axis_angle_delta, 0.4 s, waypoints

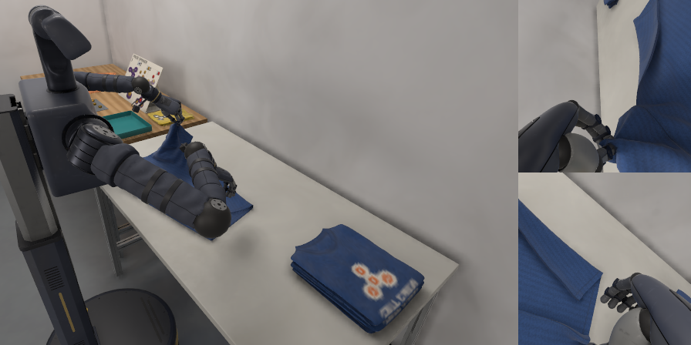R 439 -148 139, -9 -1 -100, 99 13 -9, 57, tips 15 11 125, 21 83 125, 4 83 125, -12 83 122, -28 85 109. L 494 341 220, 39 30 -87, -61 80 0, 0, tips 17 -44 122, 22 -57 125, 8 -53 123, -10 -43 56, -22 -42 51. Base. Camera -37 -1074 876, 49 70 -52, 83 -55 5

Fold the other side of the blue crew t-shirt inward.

right position: 0.0 0.0 0.0; gripper: 5.7; thumb: 0.0 -0.1 0.0; index: 0.0 0.0 0.0; middle: 0.0 0.0 0.0; ring: 0.0 0.0 0.0; little: 0.0 0.0 0.0
left position: 0.1 0.0 0.0; rotation: 0.71 -0.69 -0.13 0.5; thumb: 0.2 -2.6 -1.4; index: -0.2 1.7 -0.7; middle: -0.3 1.2 -0.6; ring: 0.0 0.1 0.0; little: 0.1 0.1 0.0
base: 0.0 0.0 0.0
